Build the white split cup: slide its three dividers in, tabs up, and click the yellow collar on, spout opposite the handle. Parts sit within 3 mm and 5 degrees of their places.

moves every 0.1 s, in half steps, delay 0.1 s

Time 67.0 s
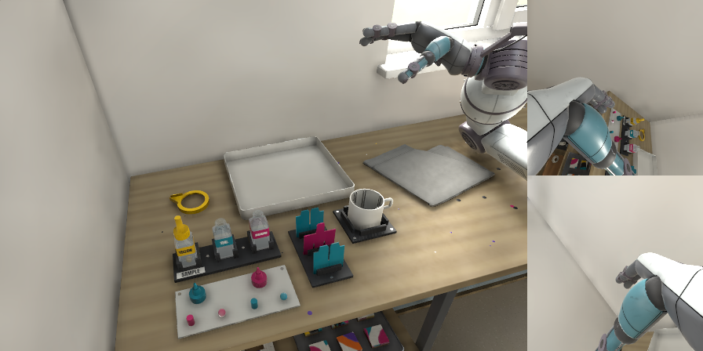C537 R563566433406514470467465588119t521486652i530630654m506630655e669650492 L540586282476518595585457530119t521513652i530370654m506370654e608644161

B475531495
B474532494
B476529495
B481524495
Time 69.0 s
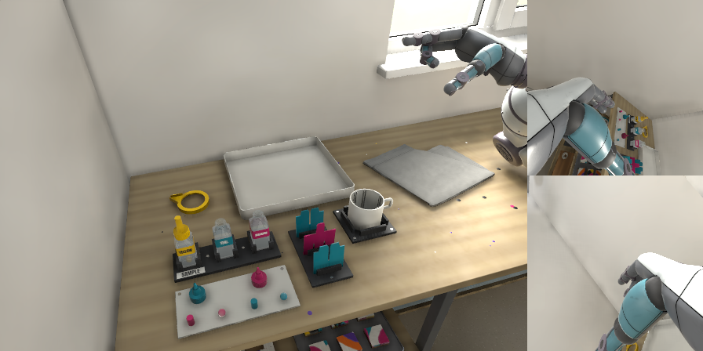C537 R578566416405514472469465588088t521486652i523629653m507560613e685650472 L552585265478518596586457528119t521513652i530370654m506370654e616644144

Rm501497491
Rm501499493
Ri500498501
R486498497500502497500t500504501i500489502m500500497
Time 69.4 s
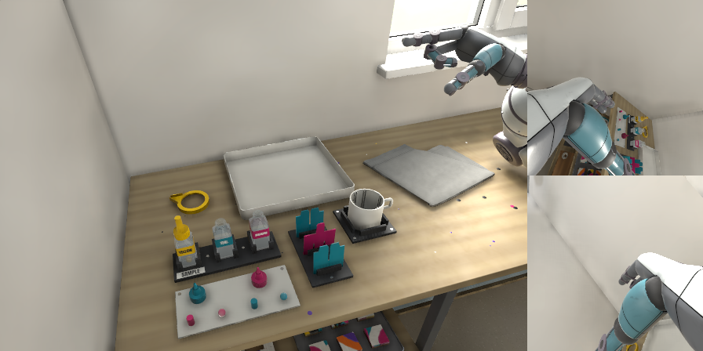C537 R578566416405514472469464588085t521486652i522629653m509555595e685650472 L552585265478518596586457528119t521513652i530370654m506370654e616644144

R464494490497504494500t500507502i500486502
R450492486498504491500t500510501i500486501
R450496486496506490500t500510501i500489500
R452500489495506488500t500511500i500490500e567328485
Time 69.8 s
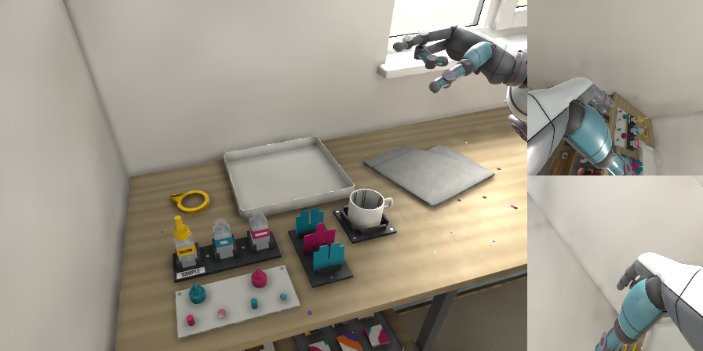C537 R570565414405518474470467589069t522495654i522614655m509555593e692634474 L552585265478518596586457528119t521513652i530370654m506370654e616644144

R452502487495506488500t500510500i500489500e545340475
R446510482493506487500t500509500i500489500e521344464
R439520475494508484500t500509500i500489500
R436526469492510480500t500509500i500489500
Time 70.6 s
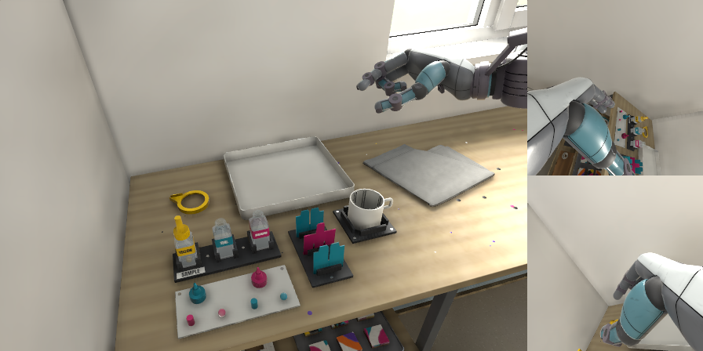C537 R548577405409538484477485596033t522518654i523588655m509555593e696571457 L552585265478518596586457528119t521513652i530370654m506370654e616644144

R489596456487514474500t500511500i500497500e443430449
R499598457488514475500t500502499i500497499e447442454
R505600458487512477500t501512497i502486497m500500497e438466467
R503600459487512477500t500502500i500499500m500500499e426492484
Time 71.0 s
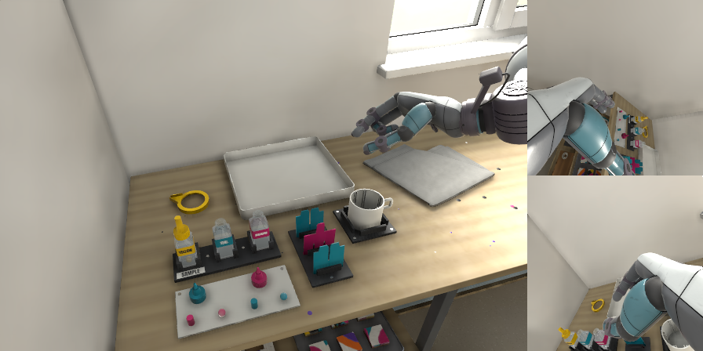C537 R546594397414550488484497599021t522528654i523584655m509555593e683556447 L552585265478518596586457528119t521513652i530370654m506370654e616644144

R502586466490510480500t499503500i499503501m500500501e433498489
R500570473492508483500t500506499i500497499m500499500e441506495
R501556475494506487500t499501500i499503500m500500501e437534514
R501554477494506487500e425570536
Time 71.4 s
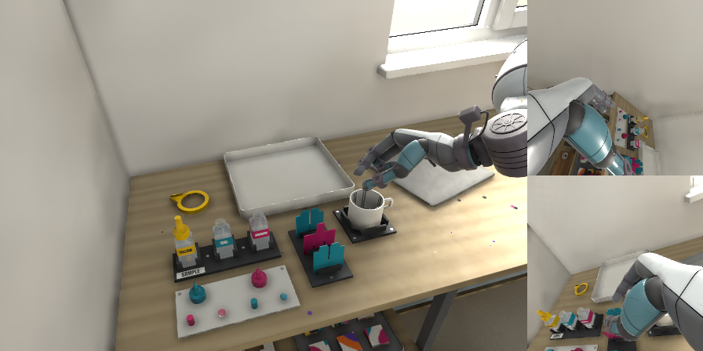C537 R546614389421561490493506600011t522535652i523579654m509554592e670555444 L552586265478518596586457528119t521513652i530370654m506370654e616644144

R498554483493504490500e422592545
R494550487495504491500e426594541
R495548486496504493500e429594535
R495548486496504493500e432594527
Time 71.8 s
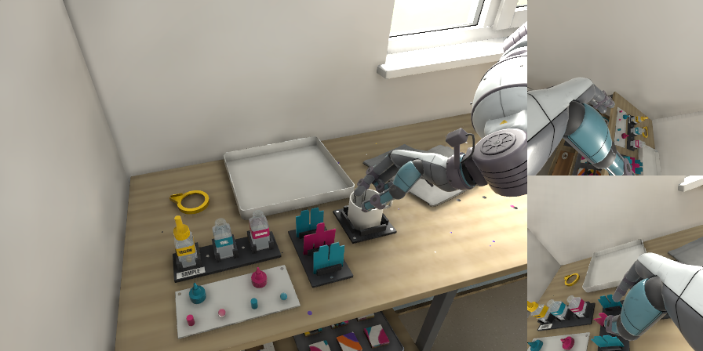C537 R546624386425566491497511599016t521533653i523584654m509555593e655570452 L552585266478518596586457528119t521513652i530370654m506370654e616644144

R491550487495504494500e438590521
R488554490496502496500e443588514
R485556489497502497500e446588512
R485552492e456578508
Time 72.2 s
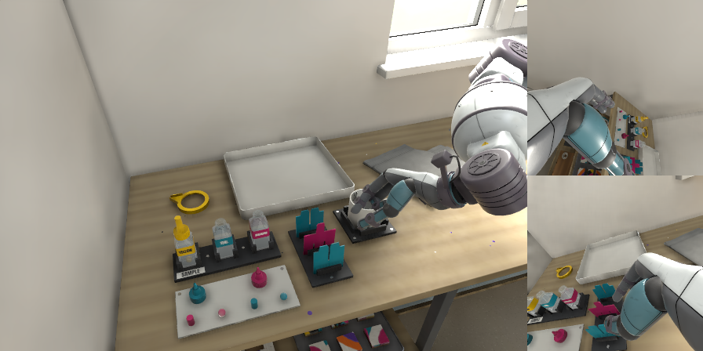C537 R544635383428569490500514599016t521533653i523584654m509555593e642588456 L552585265478518596586457528119t521513652i530370654m506370654e616643144

R483544494e466562504
R490528495e481538503
Re493514501
R500502500500500500500
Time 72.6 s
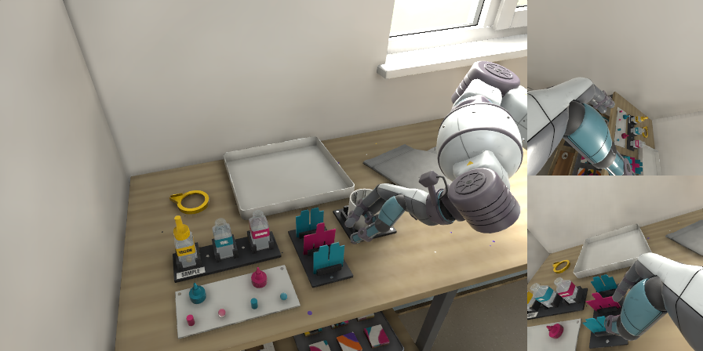C537 R542642382428569491500514599016t521533653i523584654m509555593e635600457 L552586265478518596586457528119t521513652i530370654m506370654e616644143

hold
R500500500
R496502498t500502500i500499500
R489508494499500499500t500504500i500497500
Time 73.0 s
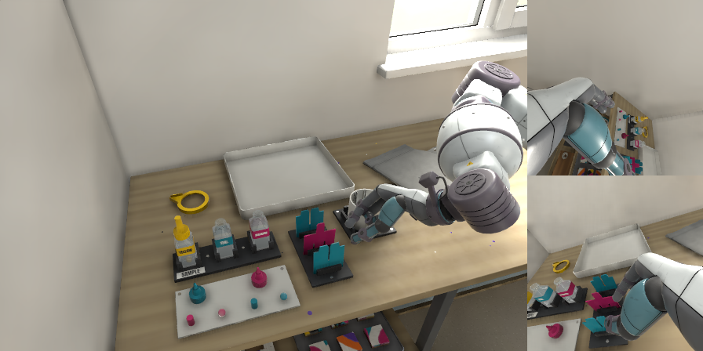C537 R542642382428569491500514599016t521533653i523584654m509555593e635601457 L552585265478518596586457528119t521513652i530370654m506370654e616644144

R481516491e481506491
R472522490t500504500i500497500e475514490
R468526491t500503500i500497500e473520492
R471528494t500503500i500497500e476520492
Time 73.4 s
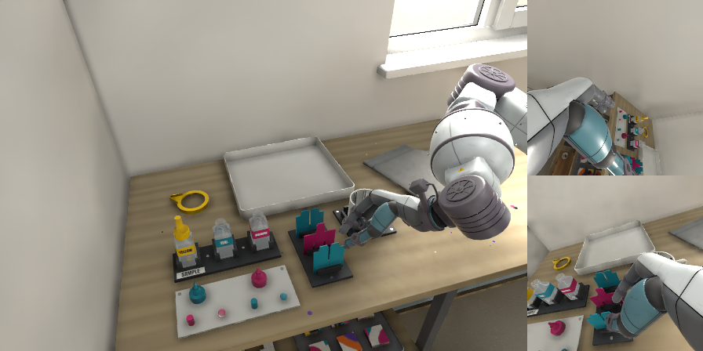C537 R538646381429570490501515599010t521537653i523581654m509555593e631602456 L552585265478518596586457528119t521513652i530370654m506370654e616644144

R476526495t500503500i500497500e479518492
R483518496t500503500i500496500e486512494
R487510498t500503500e492508497
R494504500t500503500i501496500e497504500
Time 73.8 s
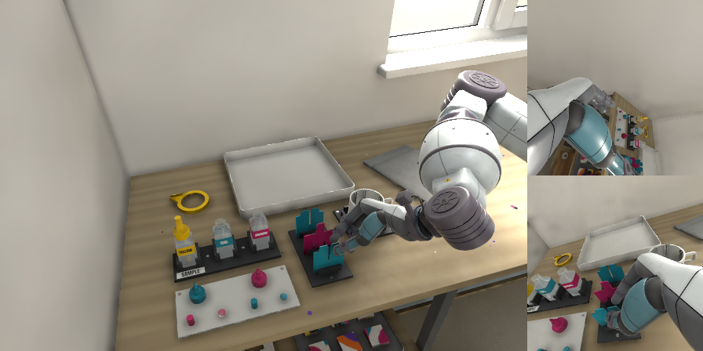C537 R533650380429570490501515599004t522541653i524577655m509555593e627605454 L552586265478518596586457528119t521513652i530370654m506370654e616644144

Rt500503500i501496500e499500499
Rt500503500
Rt500503500i500496500
Rt500503500i500496500
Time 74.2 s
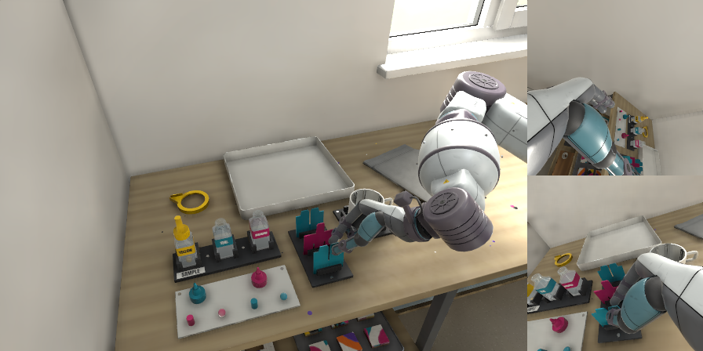C537 R533650380429569490501515599000t522544653i525572655m509555593e626605454 L552585265478518596586457528119t521513652i530370654m506370654e616644144

Rt499503500i500496500
Rt499504500i500496500
Ri501496500
Rt500502500i500497500
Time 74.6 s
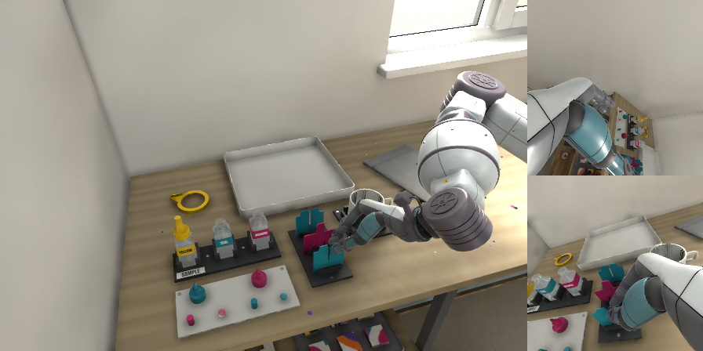C537 R533650380429569490501515599000t521547653i525568655m509555593e626605454 L552585265478518596586457528119t521513652i530370654m506370654e616644144

Rt501503499i501496499m500500499
Rt501509497i501491497m500499496
R500486500t501514495i502487495
R500464500i502488495m500500496
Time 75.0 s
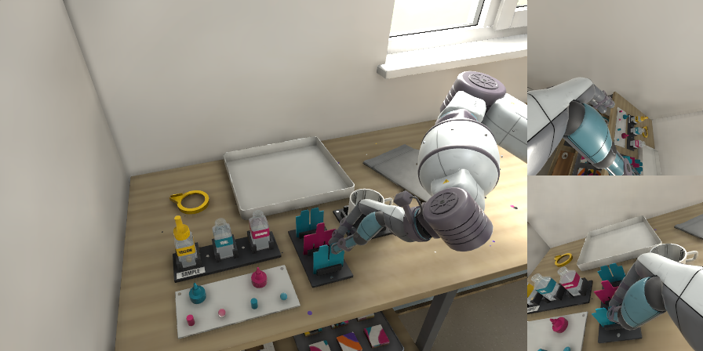C537 R533650380429569490501515599000t521548653i525566655m509554591e626605454 L552585265478518596586457528119t521513652i530370654m506370654e616644144

R500446503500496500500t502514495i503487495m500500496
R501442504501494499500i502487495m500500496e518484508
R505448514500486500500t502513496m500500496
R509462524500474500500m500500496
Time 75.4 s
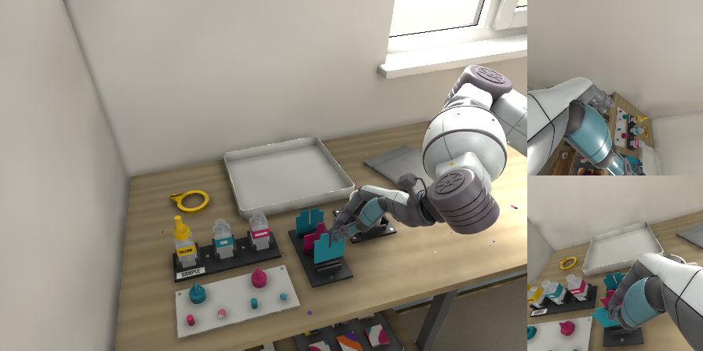C537 R533640380429570488498514599000t521549653i525566655m509554586e629602455 L552585265478518596586457528119t521513652i530370654m506370654e616644144

R513472535500464500500
R515472537500460500500m500500496
R514472539500460500500
R514472539500460503500
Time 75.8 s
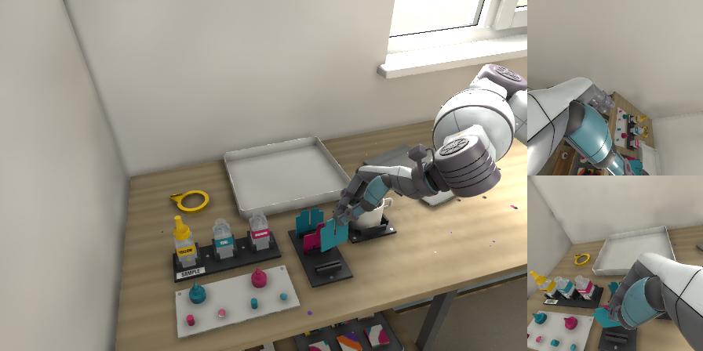C537 R536634386434570472475514596000t521549653i525566655m509554581e644605463 L552585266478518596586457528119t521513652i530370654m506370654e616644144

R514474539500460503500m500501498
R515478540499458501500
R514480542500458500500
R515482543499458501500
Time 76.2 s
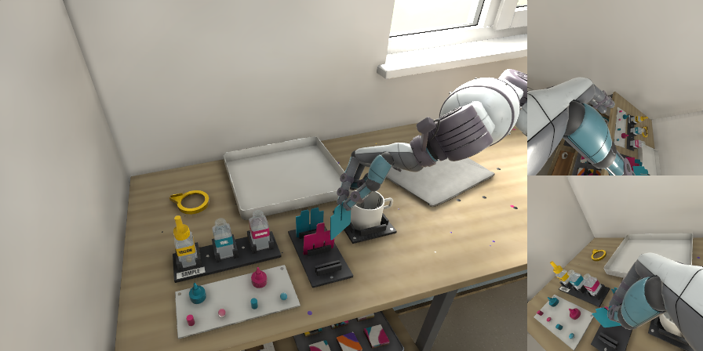C537 R538630392442570457452514587000t521549653i525566655m509555579e663612470 L552585265478518596586457528119t521513652i530370654m506370654e616644143

R514486542499460501500
R515492543499460501500
R514496544500460503500
R515498546499460501500
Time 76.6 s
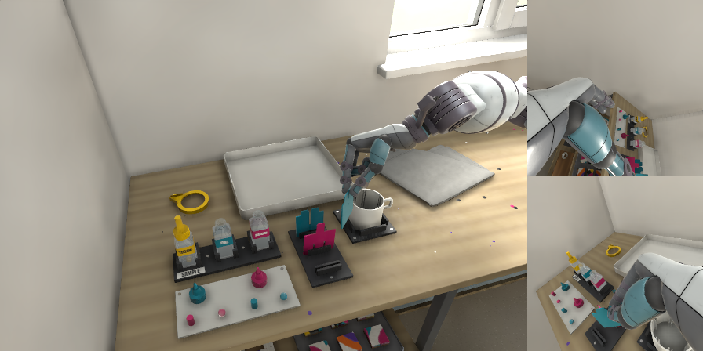C537 R543626400458570442428513568000t521549653i525566655m509555579e677618473 L552585265478518596586457528119t521513652i530370654m506370654e616644143

R515498546499460501500
R516500545499460501500
R516502545499460501500
R515502546500460500500
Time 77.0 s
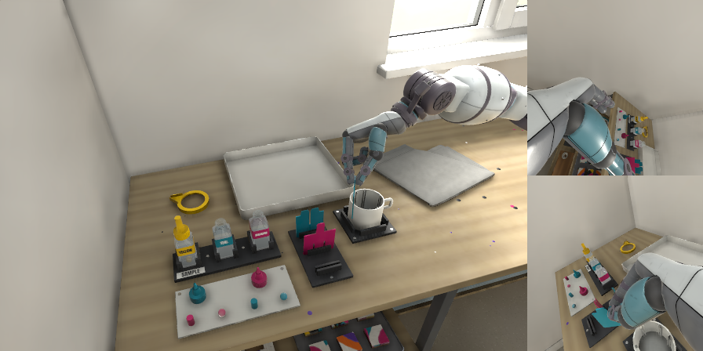C537 R547626409475569432412512545000t521549653i525566655m509555579e686623473 L552585265478518596586457528119t521513652i530370654m506370654e616644144

R514502544500458500500
R514504542500458500500
R512506537499462501500
R511508533499466501500
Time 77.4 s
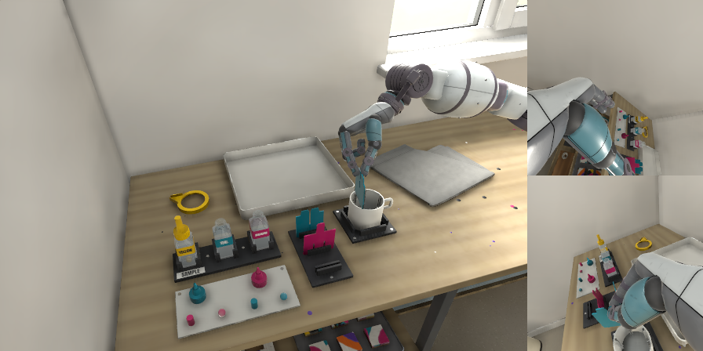C537 R551626417494569428402512519000t521549653i525566655m509555579e687624473 L552585265478518596586457528119t521513652i530370654m506370654e616644144

R509512524500472500500
R506514516500478500500
R502512509500486500500
hold
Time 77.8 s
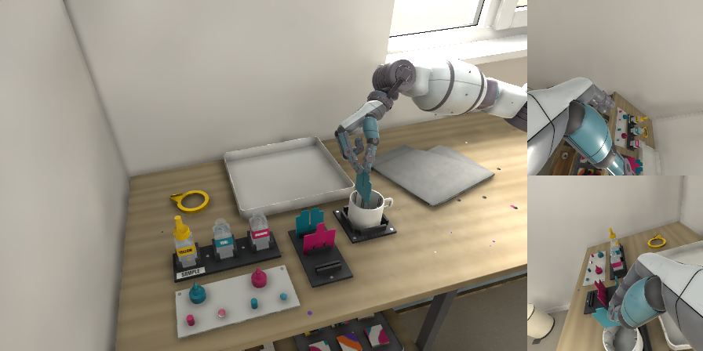C537 R553629422507568427401511501000t521549653i525566655m509555579e684624473 L552585265478518596586457528119t521513652i530370654m506370654e616644144

hold
hold
R504504499500502503500
R506506497498502504500
R506512497
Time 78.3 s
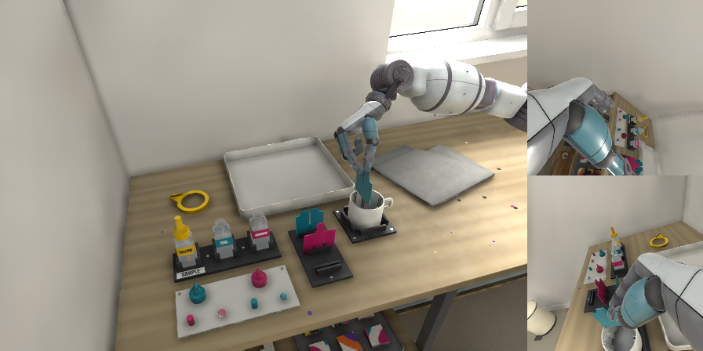C537 R553629422507568427401510500000t521549653i525566655m509555579e684624473 L552585265478518596586457528119t521513652i530370654m506370654e616644144

R501516499499500501500
R500524500
R500532500
R500542500
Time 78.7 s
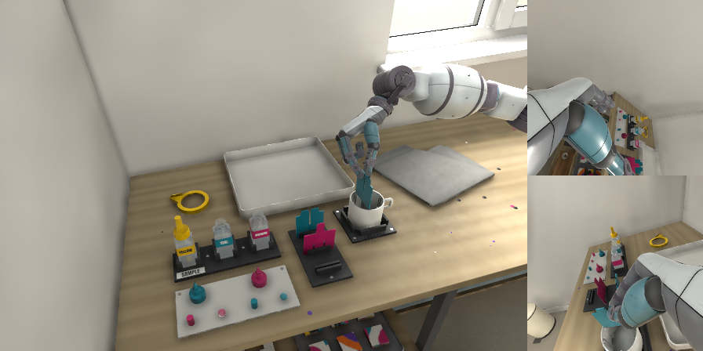C537 R554632422506568427400509500000t521549653i525566655m509555579e686625474 L552585265478518596586457528119t521513652i530370654m506370654e616644144

R501550501
R501556501
R503554500
R500544500
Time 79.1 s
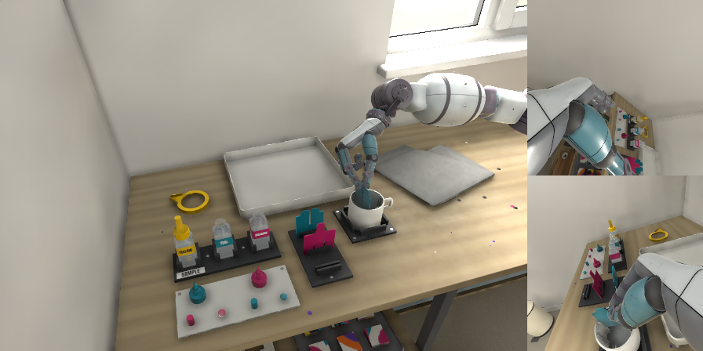C537 R554642422506568427400509500000t521549653i525566655m509555579e688627474 L552585265478518596586457528119t521513652i530370654m506370654e616644144

R500532500
R500516500
hold
hold
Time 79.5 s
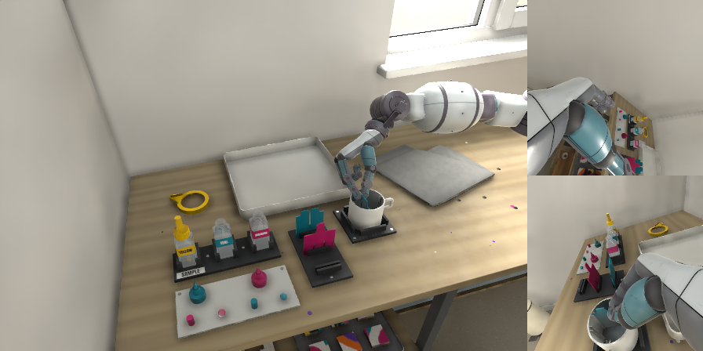C537 R554649422506568427400509500000t521549653i525566655m509555579e689628474 L552585265478518596586457528119t521513652i530370654m506370654e616644144

R500502500t501507498i501493498
R500504500t501500500i500499500
Rt500499500i500501500
hold
Rt500499500i500501500
hold
Rt500495500i499505500m500500501
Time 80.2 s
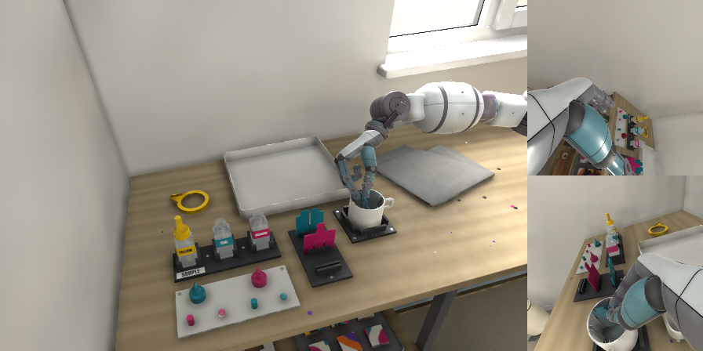C537 R554649422506568427400509500000t521547653i525568655m509555579e689628474 L552585265478518596586457528119t521513652i530370654m506370654e616644144

R500494500t500498499i500502499m500500502
R499472499500504500500t500496500i499505500m500498503
R496454498500510500500t500494500i499507500m500497505
R495458494500520500500t500491500i499510500m500499508
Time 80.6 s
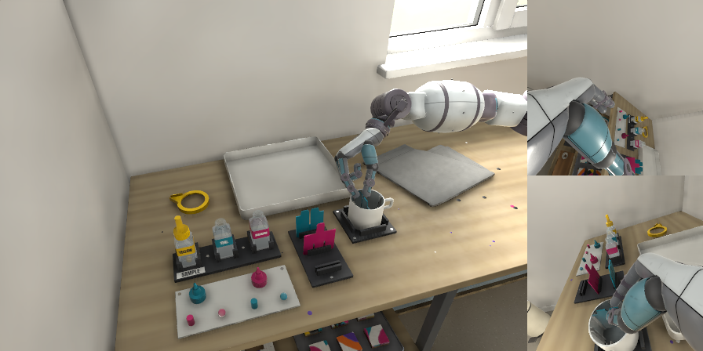C537 R554646422504568427400509502000t521544653i524572655m509554581e689628474 L552585266478518596586457528119t521513652i530370654m506370654e616644144

R493474493500532500500t500489500i499510500
R492484491500538500500m500500505
R493484493500540500500i499504500m500500503
R493484490500540500500m500500503
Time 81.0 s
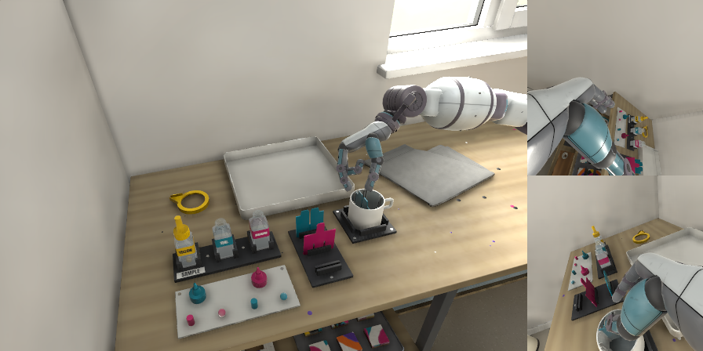C537 R552641421491568427402509520014t521533653i523583655m509553589e693629474 L552585265478518596586457528119t521513652i530370654m506370654e616644144

R492484488500540500500
R491488487500540497500m500501502
R489488488500538497500
R489488488499538499500
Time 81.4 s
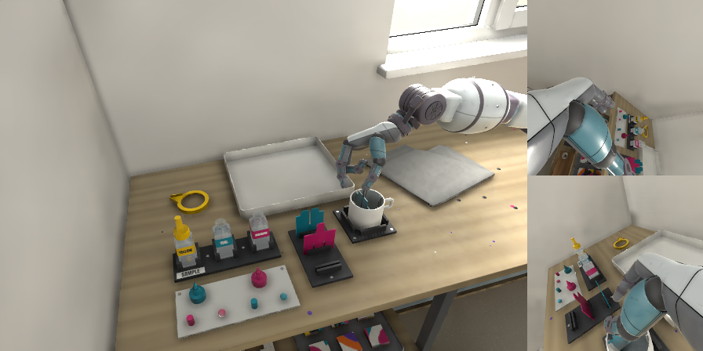C537 R549638418471568433413511549017t521532653i523584655m509554592e696630473 L552585265478518596586457528119t521513652i530370654m506370654e616644144

R489490488500540500500m500501501
R488494487501540499500
R487496485500540497500
R485500484499540499500e460482501
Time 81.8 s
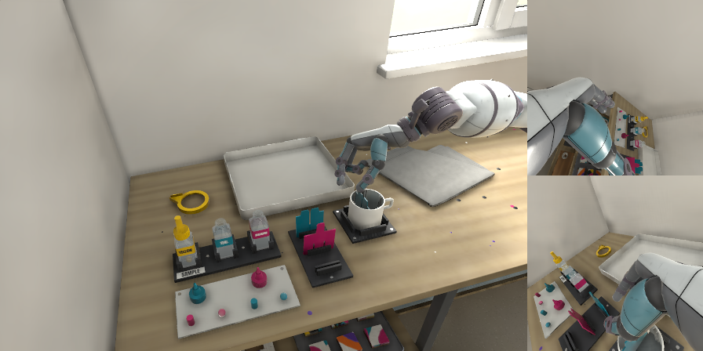C537 R546636417454568443430512570017t521532653i523584655m509554593e693628473 L552585265478518596586457528119t521513652i530370654m506370654e616644144

R485502484499540499500e453484499 Le497504503
R485504484499540499500
R484506482499542499500
R482512481499542499500
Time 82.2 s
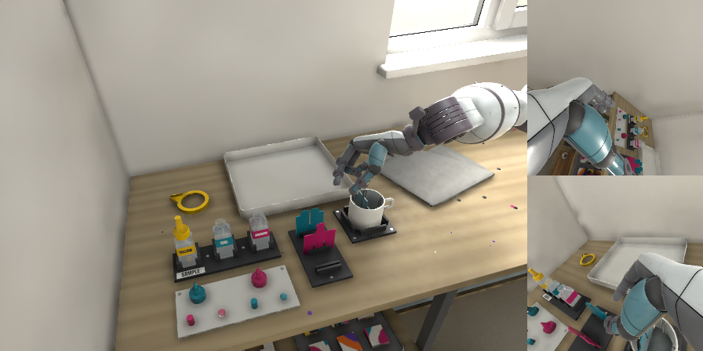C537 R543636414441568456451513586017t521532653i523584655m509555593e685624473 L552585266478518596586457528119t521513652i530370654m506370654e616644144

R482508484500540497500
R484510485500540497500
R482512484500540497500
R482514484499536499500
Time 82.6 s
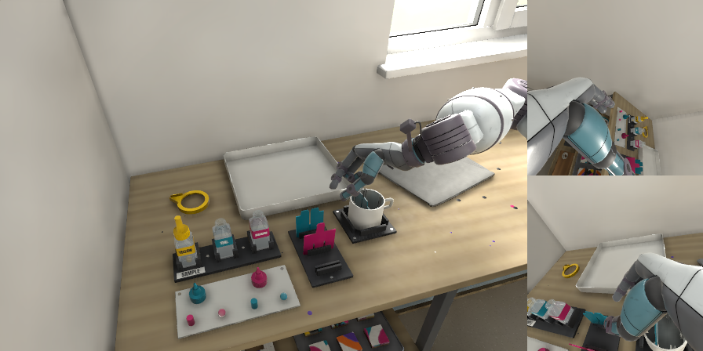C537 R539638412432568473477515596017t521532653i523584655m509555593e671619472 L552585265478518596586457528119t521513652i530370654m506370654e616644144

R481516485499532499500
R483516491501526499500
R483514494501518499500e451492485
Re473500492 Le504498496
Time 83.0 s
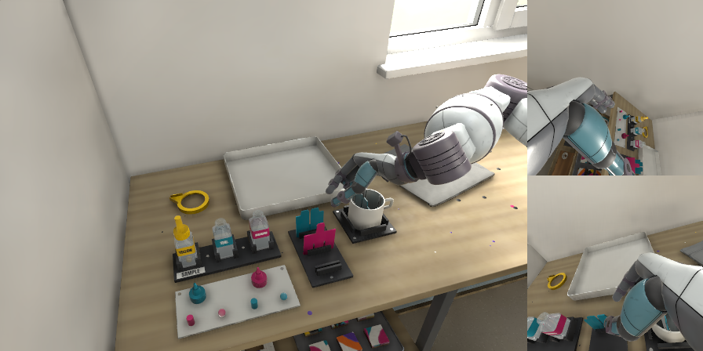C537 R535641410428568488497515599017t521532653i523584655m509555593e656614469 L552585265478518596586457528119t521513652i530370654m506370654e616644144

hold
hold
hold
R499502499
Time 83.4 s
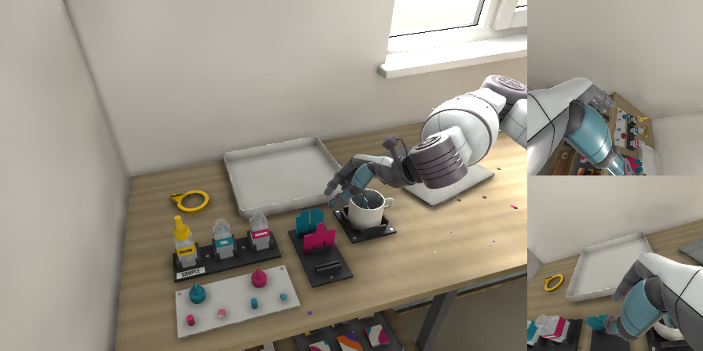C537 R534642410428568489500515599017t521532653i523584655m509555593e653614468 L552585265478518596586457528119t521513652i530370654m506370654e616644144

R490510498499502499500t500503500i500497500
R483518496t500504500i500496500
R475526496i500495500
R471530494t500503500i500495500
